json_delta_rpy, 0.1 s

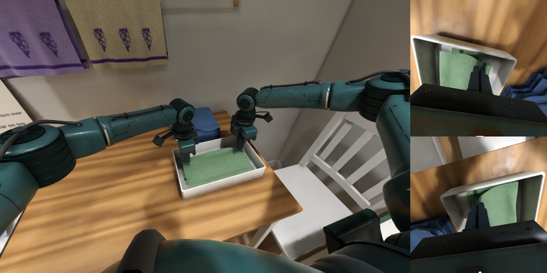R 494 -299 843, 0 -1 -100, -100 0 0, 3. L 495 -79 842, 1 0 -100, 100 0 1, 2. Base. Head -18 42. Camera 109 -26 1298, 71 -23 -67, -31 -95 0

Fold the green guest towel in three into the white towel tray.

{"right": {"position": {"x": 6.8, "y": 0.1, "z": -7.4}, "rotation": {"roll": 0.1, "pitch": 0.9, "yaw": 0.0}, "grip": 0.05}, "left": {"position": {"x": 6.5, "y": -0.3, "z": -7.5}, "rotation": {"roll": 0.0, "pitch": 0.8, "yaw": 0.0}, "grip": 0.01}}
